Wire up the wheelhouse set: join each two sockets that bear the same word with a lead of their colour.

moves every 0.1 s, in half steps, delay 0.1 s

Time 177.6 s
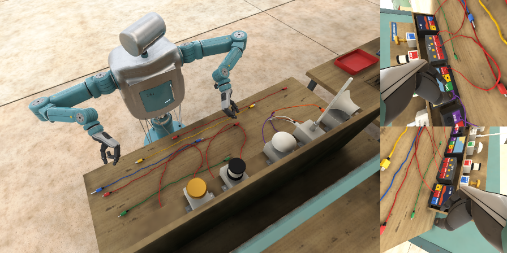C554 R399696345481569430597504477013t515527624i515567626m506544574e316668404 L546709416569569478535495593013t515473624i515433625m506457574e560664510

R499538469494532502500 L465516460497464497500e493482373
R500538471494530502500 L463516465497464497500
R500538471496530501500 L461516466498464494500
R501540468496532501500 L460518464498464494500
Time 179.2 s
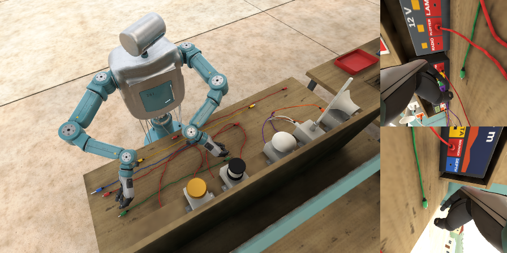C554 R404732309434561456556501417013t515527624i515567626m506544574e357681376 L531731374569562537453499588013t516473624i515433625m506457574e521677437

R513520473499504498500 L509520466498496499500
R507508488 L504510484
hold
R500500500
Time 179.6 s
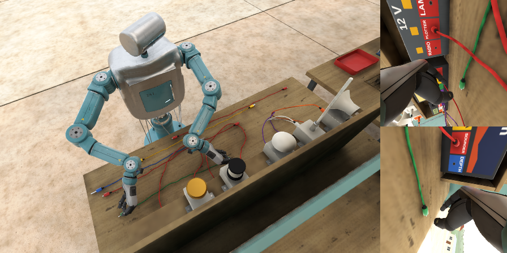C554 R406734306434562457555500416013t515527624i515567626m506544574e361682376 L532734370569561538451500587013t516473624i515433625m506457574e516680435

hold
R500502500
R500510500 L500510500
R500520500 L500520500
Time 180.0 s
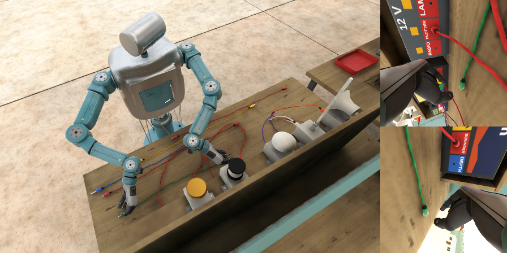C554 R406735306434562457555500416013t515527624i515567626m506544574e361683376 L532735370569562538452501587013t516473624i515433625m506457574e517680435

R499530498 L500532500
R499536498 L500536500
R500536500 L500536500
R501530502 L500530500
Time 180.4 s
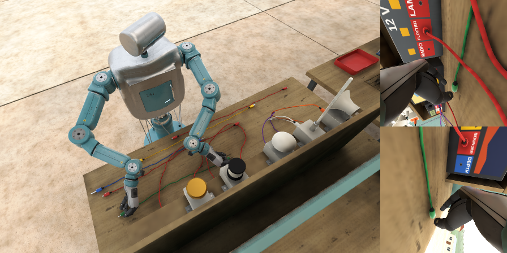C554 R406742306434562457555500416013t515527624i515567626m506544574e362686376 L532742370569562538451500587013t516473624i515433625m506457574e514685435

R500522500 L500522500
R500516500 L500516500
L500508500
hold
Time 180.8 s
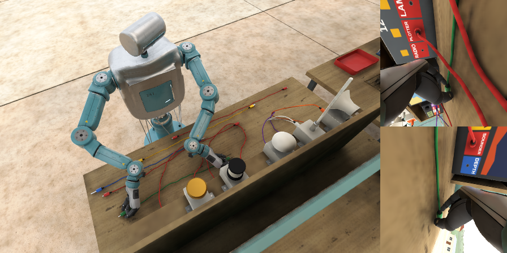C554 R406745306434562457555500416013t515527624i515567626m506544574e363688376 L532745370569562538452500588013t515473624i515433625m506457574e513687435

Rt500502500i500497500 Lt500499500i500503500
Rt500504500i500494500 Lt500496500i500505500
Rt500504500 Li500505500
Rt499504500i500494500 Li500505500
Rt500504500i501494500 Lt500497500i501505500
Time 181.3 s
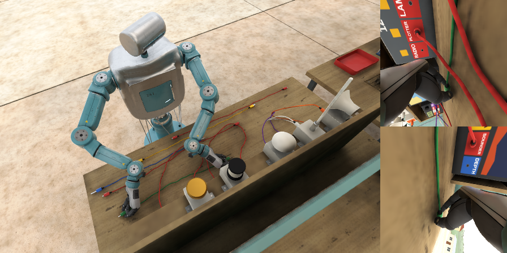C554 R406745306434562457555500416007t515531624i515561626m506544574e363688376 L532746370569562538452500588008t515470624i515438626m506457574e513687435

Rt500504500i501494500 Lt500497500i501505500
Rt501502499i501496498 Lt500497500i501506500
Rt501508497i501491496m500500498 Li500504499
Rt501514495i502486494m500500497 Lt501492497i502509496m500500498
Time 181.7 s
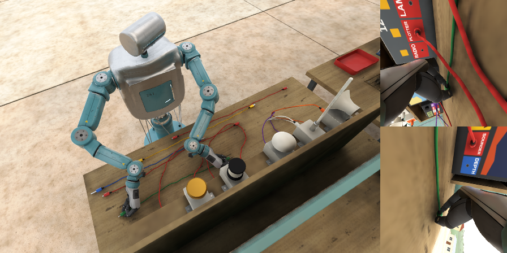C554 R406745306434562457555500416004t515531624i516558626m506544574e363688376 L532745370569562538452501588005t515469624i516441626m506457574e513687435

Rt501516495i502486495m500500497 Lt501487496i502513494m500500497
Rm500500497 Lt501492497i501507497m500500497
Rm500500497 Lt500495499i500505499m500500497
Rm500500497 Lm500500497
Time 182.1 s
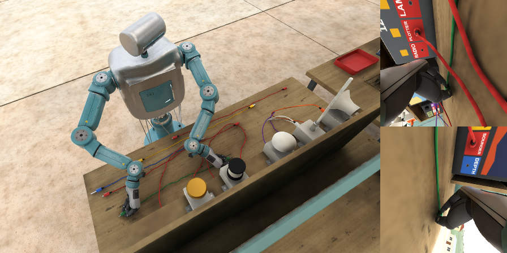C554 R406745305434562457555500416003t515533624i516557625m506544571e363688376 L532746370569562538452500588003t515468624i516443625m506457571e513687435

Rm500500497 Li501506498m500500497
Lm500500497
Rm500500497 L500498500
R501488502 L499488502t501494498i501505498m500500497
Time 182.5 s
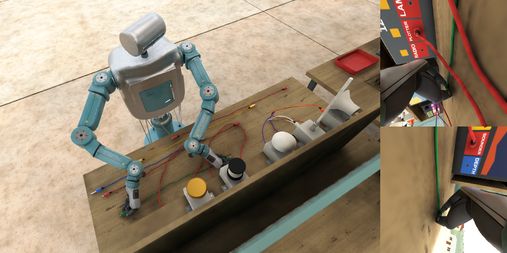C554 R406745305434562457555500416003t515533624i516557625m506544567e363688376 L532746370569562538452500588004t515469624i516443625m506456568e513687435

R501474504 L499474504
R503450512500496500500m500500497e484470496 L498452509501506502500e531462505
R504434522500492500500 L497434518502510501500m500499498e548448513
R509424537500488500500 L495422533500518500500t501493498i501506498e564442525
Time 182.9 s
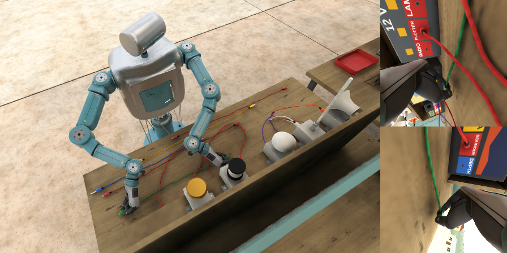C554 R407738307435562455557500418003t515533624i516558625m507545564e359682376 L532738371570562536454500589004t515468624i516442625m506456565e520680437

R511424551500484500500 L490422545500524500500m500499498e572442537
R514422561500480500500 L491422553500530500500t501492498i501508498e572440547
R514424569501478502500 L490424559502532499500t501491498i501510497e570442554
R517424570501476502500 L489424562502534499500t501489497i502511496e563446558
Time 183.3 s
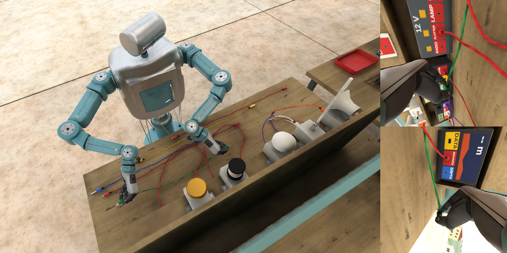C554 R409722318442562447567500426003t515533624i516558625m507544563e350675378 L530722380576562522472500596004t516468624i516442625m506455563e535667446

R517426570500476500500 L489426562500534500500t501488496i502513495e559448564
R515426571500476500500 L489424562500534500500t501486496i502514495
R515426571502476499500 L491424561502534499500
R516428566502478501500 L490426559502532499500
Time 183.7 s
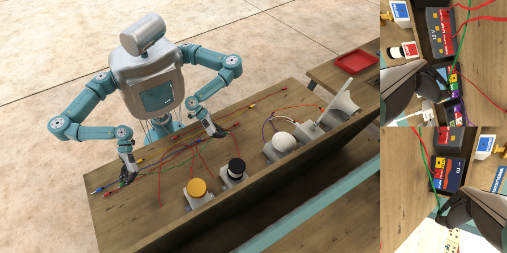C554 R413706333452561437579500439003t515533624i516558625m507544563e343669381 L528706393579561502498500600003t516467624i516443625m506455563e547657461

R514432562501480502500 L491432555501530502500t501487496m500500499
R510448547500484500500 L494448542501522502500
R507468529500490500500 L497466526500514500500e514482540
R504486513 L499484511502508499500t501490497i502512496e506488521
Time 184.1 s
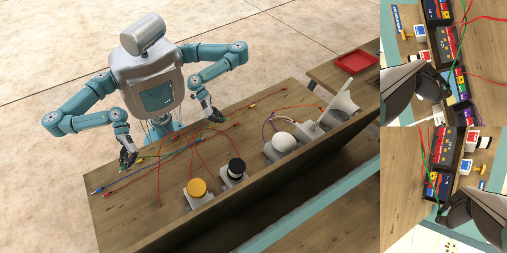C554 R416693344461561431587500451003t515533624i516558625m507544563e341665382 L526693403577562487517500599003t516467624i516442625m506455563e553652474

R503496503500498500500 Lt500494498i501508497e502496508
R502500499 Lt500496499i501506498
L500500500m500500501
hold
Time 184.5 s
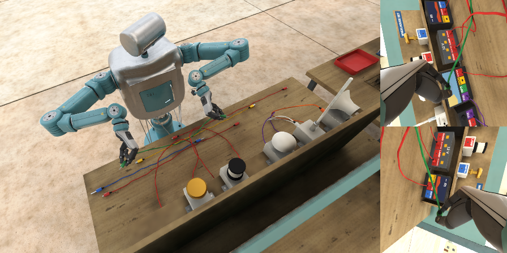C554 R416692345462561431588500452003t515533624i516558625m507544563e341665382 L526692403577562485519500598004t516468624i516442625m506455562e553651475

hold
hold
hold
hold
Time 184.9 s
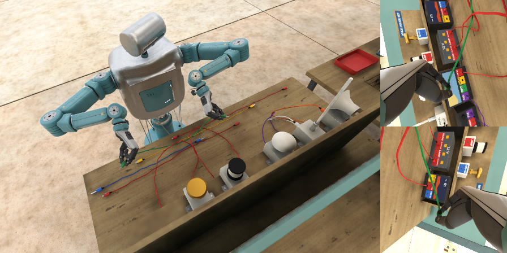C554 R416692345462561431588500452003t515533624i516558625m507544563e341665382 L526692403577562485519500598005t515468624i516442625m506455563e553651475

hold
hold
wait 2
B501502500
B504511501
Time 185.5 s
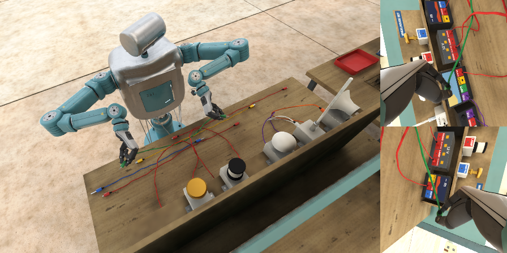C554 R416692345462561431588500452003t515533624i516558625m507544563e342665382 L526692403577562485519500598005t515468624i516442625m506455563e553651475

B510525501
Rt503514496m500501499 B516538502
B519547503
B521552503
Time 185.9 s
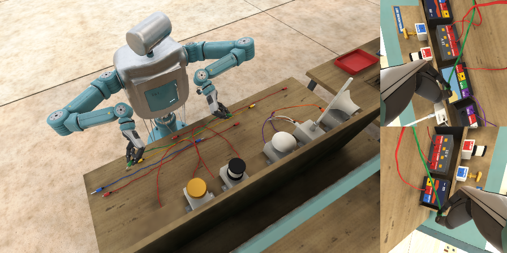C554 R430692346462561431588500452003t516533624i516558625m507545563e358665383 L539692405577562486519500598005t515468624i516442625m506455563e569651477

B521552503
B519547502
B515537502
B510524501
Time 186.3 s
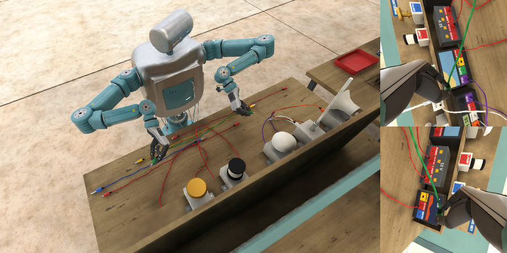C554 R455692349463561430588500453003t516533624i516558625m507545562e381665384 L564692408577562486518500598005t515468624i516442625m506455563e591651480

R494500500 B504510501
hold
Rt501514495
hold
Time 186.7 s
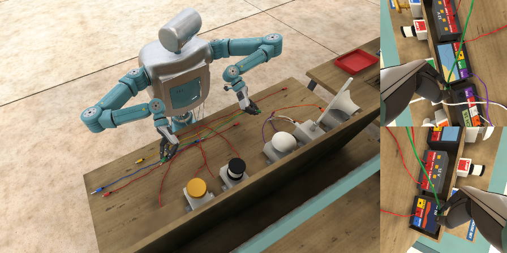C554 R459692349463561430588500453003t516533624i516558625m507545562e384665385 L568692409577562486518500598005t515468624i516442625m506455563e594651481

hold
hold
hold
hold
R513498509500496500500 L498500501500502500500
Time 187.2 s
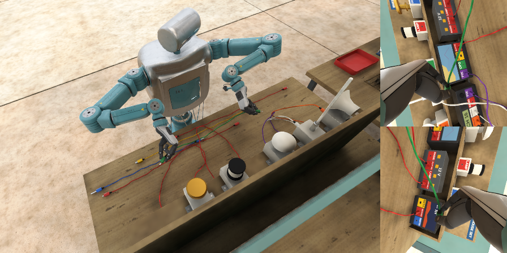C554 R459692349463561430588500453003t516533624i516558625m507545562e384665385 L568692409577562486518500598005t515468624i516442625m506455563e594651481

R527496521500494500500 L496500501501506502500
R551494537500488500500 L494500502501512504500
R572492552500482500500 L492500502501516504500
R583490561500480500500 L494498500502518506500
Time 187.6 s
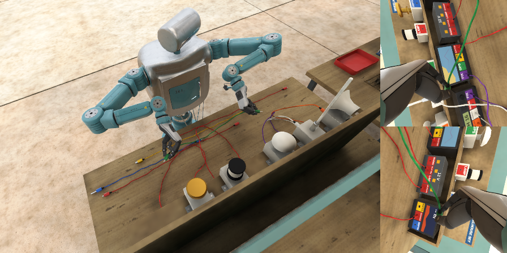C554 R467691355468561428591500459003t516533624i516558625m507545562e392664381 L567692409575563482524499597005t515468624i516442625m506455563e595652484

R585488562502480499500e581480476 L494498495502520506500
R587488562502478499500e587478483 L494498493502520508500
R586490564500478500500t500514495i503485494e588482486 L494500495504520507500
R586490564500478500500e589486492 L494500495504520507500
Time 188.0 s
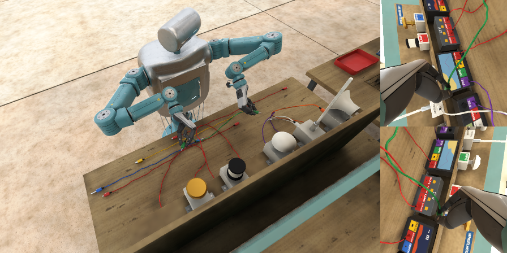C554 R486689368479562424596500474003t516533624i516558625m507545562e411660377 L565692408569567473537499593005t515468624i516442625m506455563e597653490

R587488562502478499500e589486498 L493498496504520507500
R587488562502478499500e587486503 L491498498505520509500
R587490562500478500500 L492498500505520509500
R586488564500478500500 L492498502504518507500
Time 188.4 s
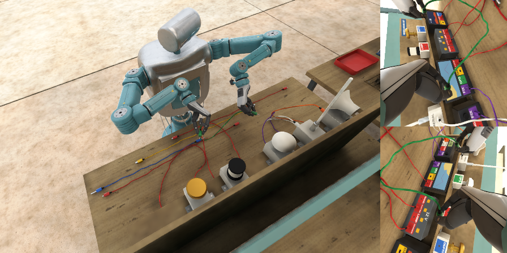C554 R505687381491562422599501489003t515533624i517557625m507545562e430657377 L563692407561571466551498586005t515468624i516442625m506455563e599654495

R586490564502478499500 L490500503504518507500
R585490560502478499500 L488500503504520507500
R586490558499478498500e570490525 L488504503504520505500
R582488553499478498500e562492525 L490510503504520505500
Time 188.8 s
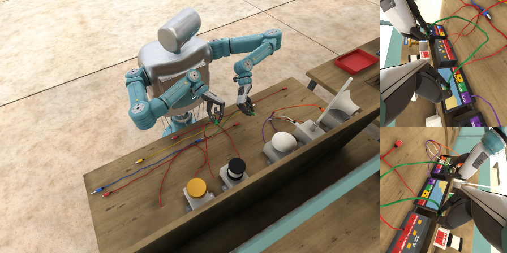C554 R523685395503563422600501505003t515533624i517557625m507545562e447656382 L561692407552575460562499578005t515468624i516442625m506455563e599655499

R577490542500478500500e548496521 L494520500504520505500
R570492517502478499500e529500514 L500540492503520503500
R562492496501476498500t503515496i501486495 L506562484501520502500
R556490477501476498500 L504580480500522500500t500493498
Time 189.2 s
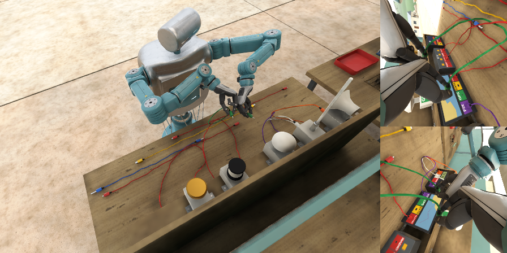C554 R539683402516563424598501521004t514532624i517556625m507545562e454655386 L561698406544578455573499569005t515468624i516442625m506455563e600660501

R552494466500476500500 L508588477497522497500t500491497i501508497
R549494460500476500500 L516592470495522497500t500494498i501505498e500532485
R548498457502478499500 L520592463493522498500t500494498i501506498
R547506448501480498500 L527584450493520496500
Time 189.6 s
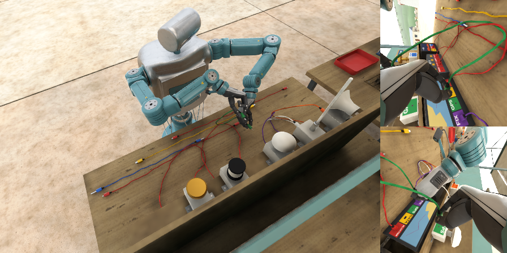C554 R551681395529563428593501538004t515533624i516557625m507545562e453658385 L562717400536576446583500556004t515468624i516442625m506455563e601667498

R545516441499482498500 L532574440492516494500t501492498i501508498
R543524435500486500500 L536560433490512495500t501490497i501509497
R541528436500490500500 L537546435491508497500t502489497i502511496m500500499
R531524449500494500500 L531528449493504498500t502487496i502512495
